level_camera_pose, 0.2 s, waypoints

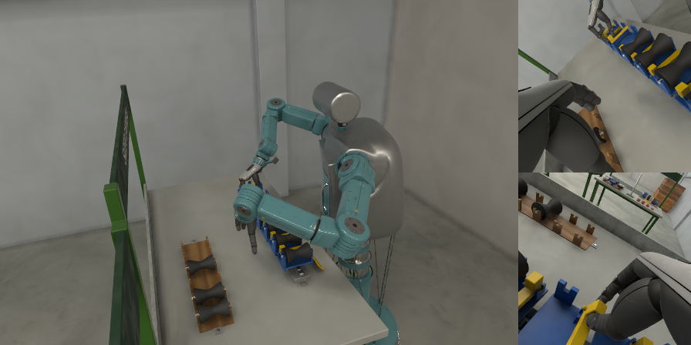R -72 739 1379, 7 96 -26, -95 -1 -30, 6, tips 16 31 124, 16 59 125, 7 45 62. L -70 658 943, 0 100 0, 32 0 -95, 96, tips 15 22 118, 21 -115 119, 5 -115 120. Base. Camera 849, -2 42 91, 100 5 0
R482685595507596474405499470006t500500500i500500500m500500500 L483665486500600500532500405096t500500500i500500500m500500500 B500500500

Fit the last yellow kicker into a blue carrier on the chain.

R482686595507596474405499470000t501512496i502489496m500499501
